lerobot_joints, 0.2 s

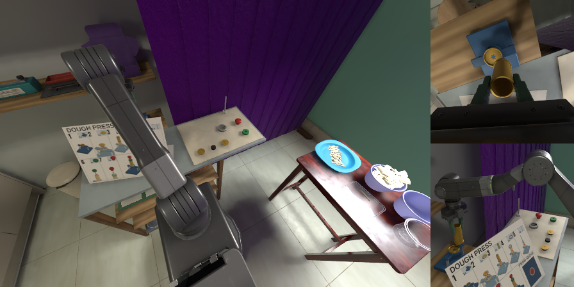R joints -14 57 41 0 83 30, 741 102 217, 0 -1 -100, -27 -96 1, 39. Torso joints 500. Base. Camera -99 -32 715, 56 -27 -79, -44 -90 0
{"j1.pos": -14.0, "j2.pos": 56.8, "j3.pos": 40.7, "j4.pos": -0.4, "j5.pos": 82.7, "j6.pos": 30.0, "grip.pos": 36, "t1.pos": 499.6, "forward.pos": 0.0, "left.pos": 0.0, "turn_left.pos": 0.0}

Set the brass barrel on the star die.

{"j1.pos": -14.9, "j2.pos": 60.8, "j3.pos": 33.5, "j4.pos": 0.0, "j5.pos": 85.6, "j6.pos": 30.2, "grip.pos": 26, "t1.pos": 499.9, "forward.pos": -0.1, "left.pos": -0.1, "turn_left.pos": 0.0}
